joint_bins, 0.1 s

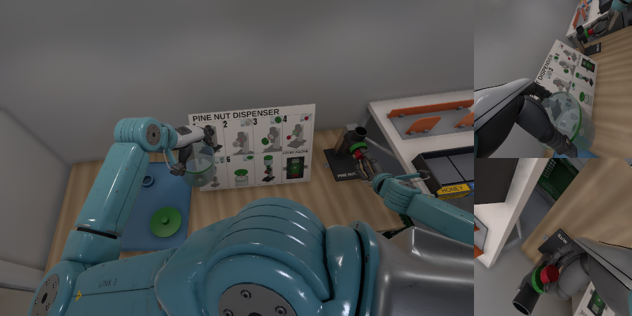R joints 41 0 -82 49 -13 -27 -111, 549 48 137, 87 49 0, 3 -6 -100, 27, tips 7 23 123, 23 64 123, 4 67 123. L joints -38 46 42 111 73 -63 -27, 281 503 266, 0 1 -100, -97 23 0, 96, tips 15 13 123, 21 -105 124, 4 -100 126. Torso joints 548. Base. Camera -25 243 836, 50 23 -84, 37 -93 -3

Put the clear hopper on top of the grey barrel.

130 131 126 129 142 137 128 31 128 128 128 128 128 128 128 128 128 128 128 128 128 128 128 128 226 128 128 128 128 128 128 128 128 128 128 128 128 128
